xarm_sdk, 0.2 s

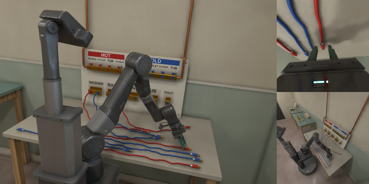R 409 -442 838, 0 -50 -87, 100 0 0, 36. Base. Camera -701 -380 1531, 92 19 -34, 23 -97 6
arm.set_servo_cartesian([409.3, -442.2, 837.5, -179.8, 29.8, 90.3])
arm.set_gripper_position(276)
base.move(0.0, 0.0, 0.0)

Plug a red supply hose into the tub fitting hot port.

arm.set_servo_cartesian([408.5, -451.6, 823.4, -179.9, 29.8, 90.3])
base.move(0.2, 0.0, 0.0)
